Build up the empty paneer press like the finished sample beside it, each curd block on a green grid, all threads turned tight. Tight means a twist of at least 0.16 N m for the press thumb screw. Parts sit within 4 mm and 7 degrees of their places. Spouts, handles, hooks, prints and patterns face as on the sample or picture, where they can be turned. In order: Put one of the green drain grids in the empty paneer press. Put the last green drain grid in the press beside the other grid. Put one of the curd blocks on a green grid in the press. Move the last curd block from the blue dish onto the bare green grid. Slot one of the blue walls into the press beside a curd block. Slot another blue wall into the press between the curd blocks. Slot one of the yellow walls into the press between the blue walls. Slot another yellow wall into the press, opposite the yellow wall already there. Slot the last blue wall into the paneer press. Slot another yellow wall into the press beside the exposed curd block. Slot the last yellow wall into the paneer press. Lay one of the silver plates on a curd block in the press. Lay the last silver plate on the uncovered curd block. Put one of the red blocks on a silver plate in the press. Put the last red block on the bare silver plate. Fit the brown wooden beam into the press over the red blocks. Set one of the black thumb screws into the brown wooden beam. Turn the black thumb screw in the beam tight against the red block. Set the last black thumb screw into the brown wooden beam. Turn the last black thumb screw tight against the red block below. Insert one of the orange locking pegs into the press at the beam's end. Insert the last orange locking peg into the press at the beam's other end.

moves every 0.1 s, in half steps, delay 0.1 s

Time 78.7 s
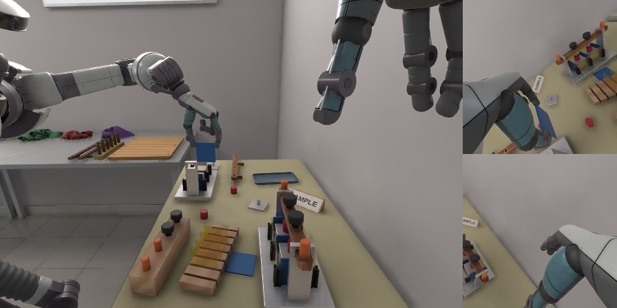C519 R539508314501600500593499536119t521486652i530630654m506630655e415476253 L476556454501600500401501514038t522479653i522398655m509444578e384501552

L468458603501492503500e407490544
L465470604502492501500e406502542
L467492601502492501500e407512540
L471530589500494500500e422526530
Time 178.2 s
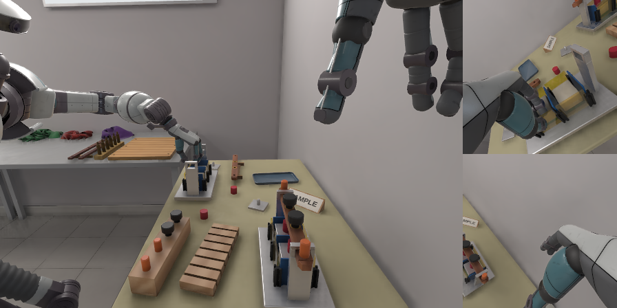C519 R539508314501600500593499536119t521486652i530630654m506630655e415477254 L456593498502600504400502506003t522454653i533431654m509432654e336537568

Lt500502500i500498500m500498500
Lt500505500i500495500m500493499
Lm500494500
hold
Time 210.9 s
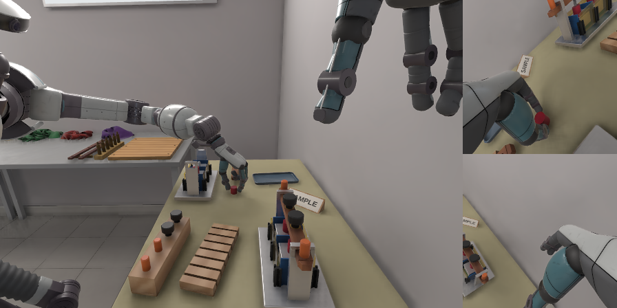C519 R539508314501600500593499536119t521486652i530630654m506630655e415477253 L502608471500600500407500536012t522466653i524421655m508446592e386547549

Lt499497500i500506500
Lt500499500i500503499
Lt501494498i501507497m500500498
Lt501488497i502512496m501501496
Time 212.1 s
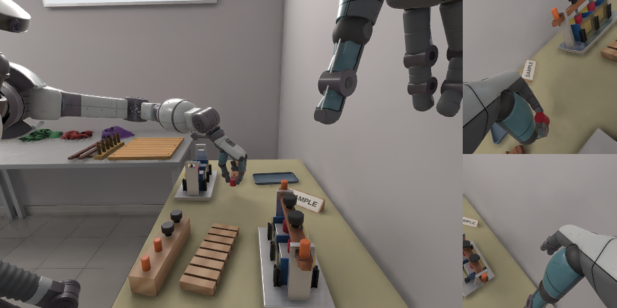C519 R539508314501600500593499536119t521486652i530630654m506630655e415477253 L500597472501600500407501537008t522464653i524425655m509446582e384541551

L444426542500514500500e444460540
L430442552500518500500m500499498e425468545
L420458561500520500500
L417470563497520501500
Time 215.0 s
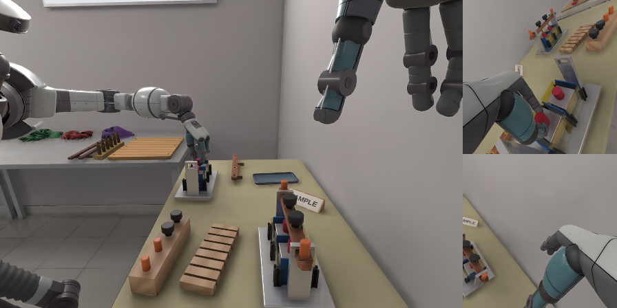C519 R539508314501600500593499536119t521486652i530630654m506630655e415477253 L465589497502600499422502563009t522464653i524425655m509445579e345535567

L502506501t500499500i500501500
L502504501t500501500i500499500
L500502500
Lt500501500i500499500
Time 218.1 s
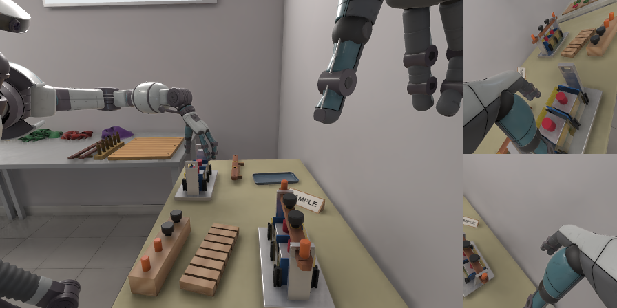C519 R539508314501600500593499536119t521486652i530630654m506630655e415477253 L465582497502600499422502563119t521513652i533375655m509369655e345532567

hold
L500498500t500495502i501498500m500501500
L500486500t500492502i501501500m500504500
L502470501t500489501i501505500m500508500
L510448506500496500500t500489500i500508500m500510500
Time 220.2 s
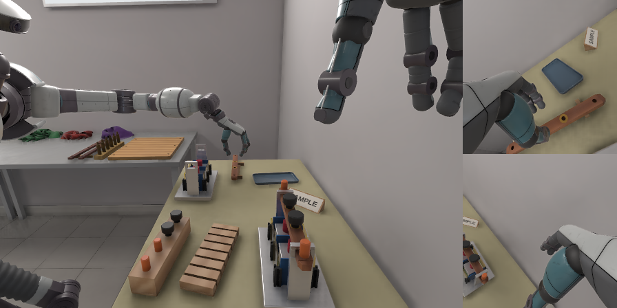C519 R539508314501600500593499536119t521486652i530630654m506630655e415477253 L503593528500600500400500503038t522471653i534413654m509412654e368536561

hold
hold
L500500500
hold
L500508500
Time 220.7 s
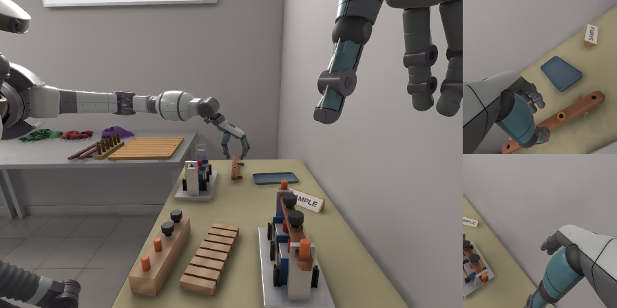C519 R539508314501600500593499536119t521486652i530630654m506630655e415477253 L503596527500600500400500503041t521473653i534411654m509411654e367537560

L500518500e500500500
L500532500
L500540500
L500542500
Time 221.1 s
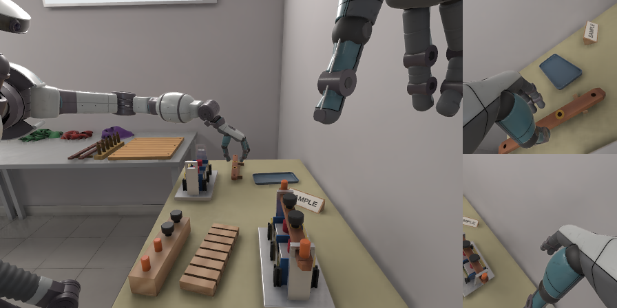C519 R539508314501600500593499536119t521486652i530630654m506630655e415477253 L503601527500600500400500503041t521473653i534411654m509411654e367538560

L500536500
L500522500t500496500i500503500m500503500
L500514500t500495500i500504500m500505500
L500504500t500495500i500504500
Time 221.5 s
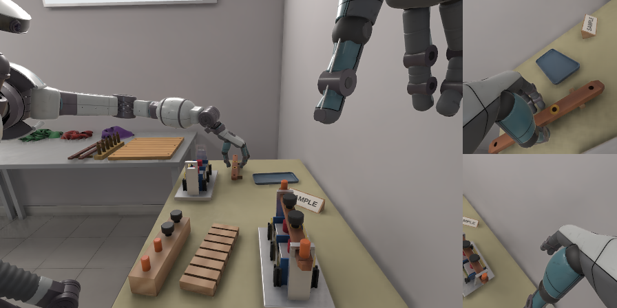C519 R539508314501600500593499536119t521486652i530630654m506630655e415477253 L503606527500600500400500503038t521471653i534413654m509413654e368541560

L500504500t500496500i500504500m500505500
Lt500496500i500504500m500505500
Lt500496500i500504500m500505500
Lt500496500i500504500m500505500
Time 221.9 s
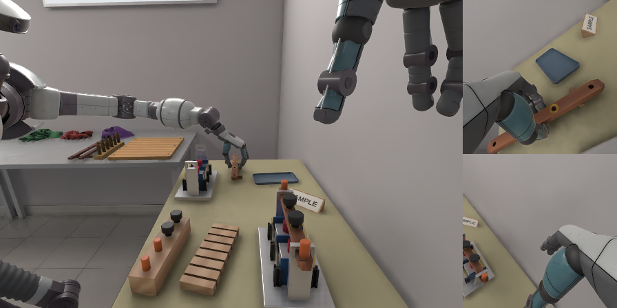C519 R539508314501600500593499536119t521486652i530630654m506630655e415477253 L503607527500600500400500503027t522466653i534418654m509419654e368541560

Lt500501500i500504500m501502500
Li500504500m501500500
Lt500498499i500499500m500501499
Lt501486497i499503499m499506498
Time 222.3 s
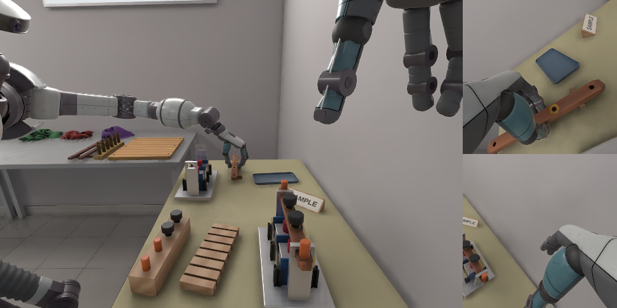C519 R539508314501600500593499536119t521486652i530630654m506630655e415477253 L503607527500600500400500503025t522466654i534422655m509421655e368541560

Lt502475493i499508497m499511496
Lt503470490i498514496m499515494
hold
hold
L500488500t502472490
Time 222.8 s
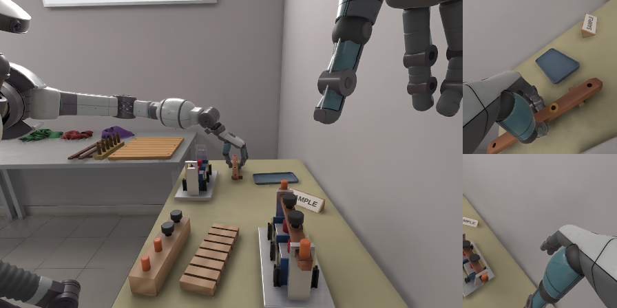C519 R539508314501600500593499536119t521486652i530630654m506630655e415477253 L503607527500600500400500503020t522462653i533421655m509422654e368541560

L500474500i498514495
L500460500
L500454500e500476504
L500448500
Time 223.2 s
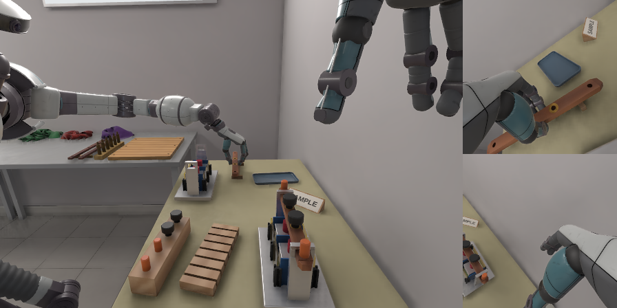C519 R539508314501600500593499536119t521486652i530630654m506630655e415477253 L503601527500600500400500503020t522462653i533422654m509422654e367539560

L499442497
L492432493
L483416489502502501500
L469406478503502499500e479456513
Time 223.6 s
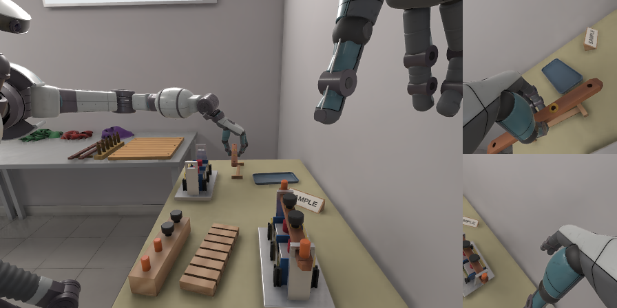C519 R539508314501600500593499536119t521486652i530630654m506630655e415477254 L502587527500600500400500503020t522462653i533422654m509422654e366533561

L452412467504500500500
L435424457507500499500
L422442447507502499500
L413458442507502499500
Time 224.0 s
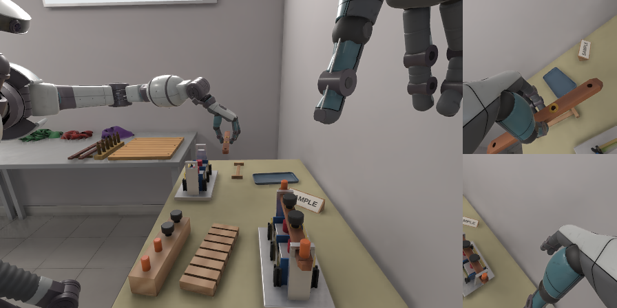C519 R539508314501600500593499536119t521486652i530630654m506630655e415477253 L490572518502600505400501504020t522462653i533422654m509422654e359526565

L410470439509502500500e456480514
L409478438509500500500e462480511
L412486440509500500500e465486510
L427514450506502501500e471502507
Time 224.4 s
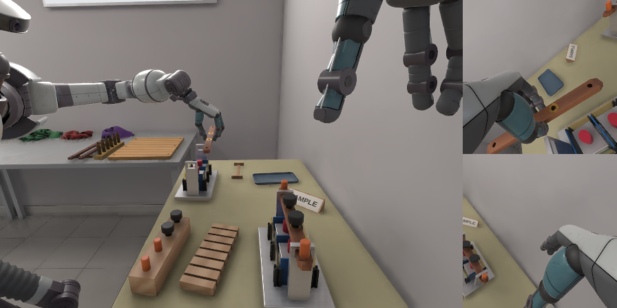C519 R539508314501600500593499536119t521486652i530630654m506630655e415477254 L472566506503599511400502504020t522462653i533422654m509422654e350523567

L449536465503502502500e479512504
L472546480e486516504
L489538491e495516502
L498520499500500500500e497504501
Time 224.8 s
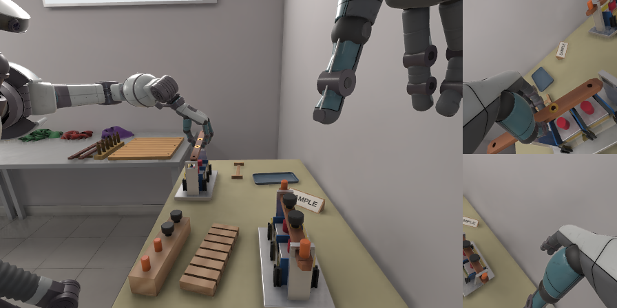C519 R539508314501600500593499536119t521486652i530630654m506630655e415477253 L465573501503599513400502505020t522462653i533422654m509422654e347525568

hold
L500498500
Lt501473491
hold
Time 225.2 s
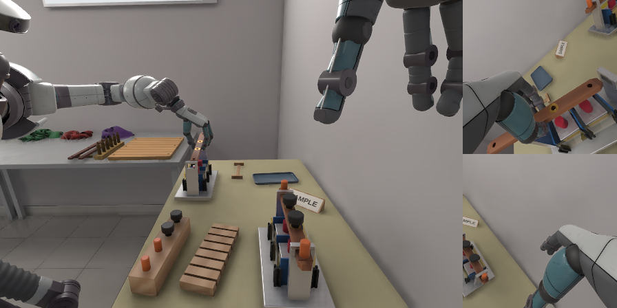C519 R539508314501600500593499536119t521486652i530630654m506630655e415477253 L465574501503599513400502505020t522462653i533422654m509422654e347526568

L501500498
L500500496500502500500
L499500493502504501500
L498500492
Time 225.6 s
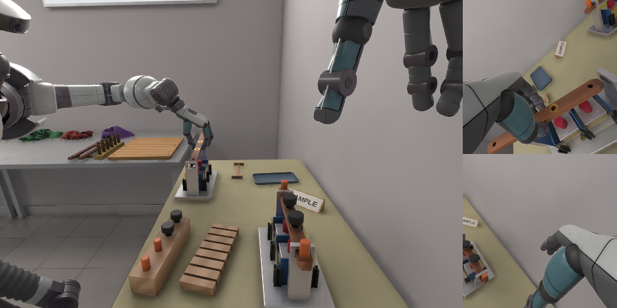C519 R539508314501600500593499536119t521486652i530630654m506630655e415477253 L465575501503599513400502506020t521462653i533422654m509422654e347526568

L499500490
L499500490
L500502488
L499502490
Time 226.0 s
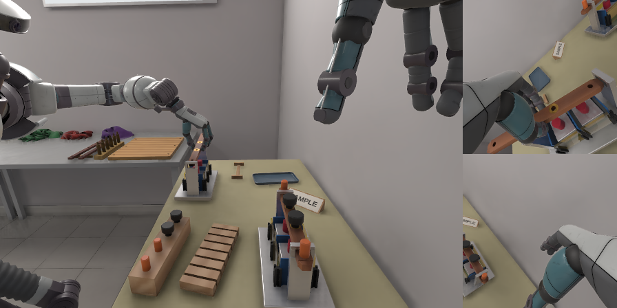C519 R539508314501600500593499536119t521486652i530630654m506630655e415477253 L465575499503599514400502507020t521462653i533422654m509422654e349526567

L499502490
L499500490
L500500488
L500500488
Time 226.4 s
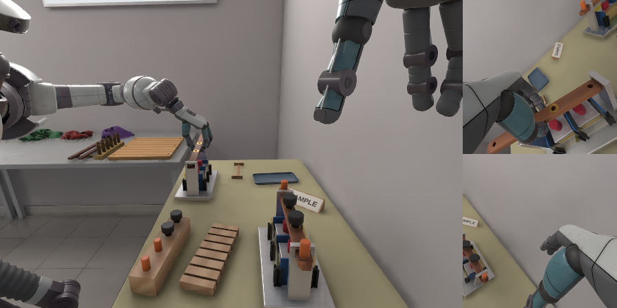C519 R539508314501600500593499536119t521486652i530630654m506630655e415477253 L465575497503599514400502507020t521462653i533422654m509422654e350526567

L500500488
L500500488
L499500486
L498498499
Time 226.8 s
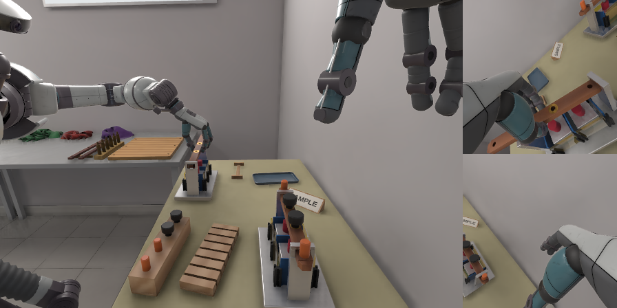C519 R539508314501600500593499537119t521486652i530630654m506630655e415477254 L465575496502599514400502506020t520462653i533422654m509422654e351527567

hold
hold
hold
hold
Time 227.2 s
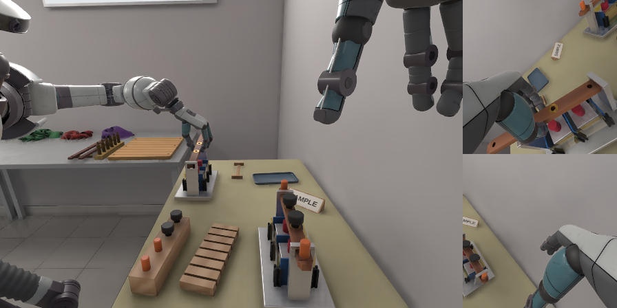C519 R539508314501600500593499536119t521486652i530630654m506630655e415477253 L465575496503599514400502507020t520462653i533422654m509422654e351527567

hold
hold
L500498500497500501500
hold
L499498497
